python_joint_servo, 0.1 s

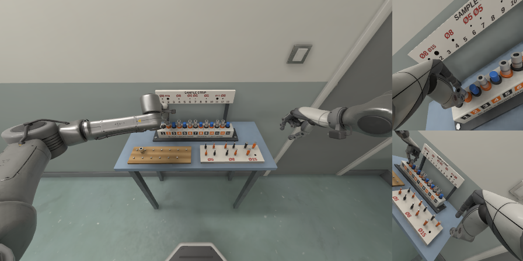R joints 16 107 -21 121 -91 29 -163, 511 -358 231, 19 7 -98, 92 34 21, 17, tips 15 28 134, 17 73 135, 7 47 80, -11 44 72. L joints 62 51 -71 106 33 -69 78, 727 165 110, 11 -1 -99, -99 -1 -11, 6, tips 16 -34 134, 17 -64 136, 7 -49 68, -11 -47 60. Torso joints 723. Base. Head 0 43. Camera 138 -2 594, 72 0 -69, 0 -100 0
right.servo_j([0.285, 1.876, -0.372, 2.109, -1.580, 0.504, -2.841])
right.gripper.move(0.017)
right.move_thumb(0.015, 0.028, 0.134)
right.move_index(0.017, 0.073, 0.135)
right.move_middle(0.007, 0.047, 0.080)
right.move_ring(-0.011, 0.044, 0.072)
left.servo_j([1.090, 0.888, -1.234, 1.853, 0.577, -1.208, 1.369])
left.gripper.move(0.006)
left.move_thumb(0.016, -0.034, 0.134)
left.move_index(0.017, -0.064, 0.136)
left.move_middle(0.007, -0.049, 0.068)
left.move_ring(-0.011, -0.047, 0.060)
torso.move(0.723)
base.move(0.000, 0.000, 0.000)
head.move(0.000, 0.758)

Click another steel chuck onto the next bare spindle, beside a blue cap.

right.servo_j([0.285, 1.877, -0.372, 2.110, -1.579, 0.503, -2.841])
right.move_index(0.016, 0.074, 0.135)
right.move_middle(0.006, 0.047, 0.080)
left.servo_j([1.090, 0.889, -1.234, 1.855, 0.574, -1.209, 1.370])
left.gripper.move(0.000)
left.move_thumb(0.017, -0.046, 0.131)
left.move_index(0.019, -0.052, 0.132)
head.move(-0.001, 0.756)
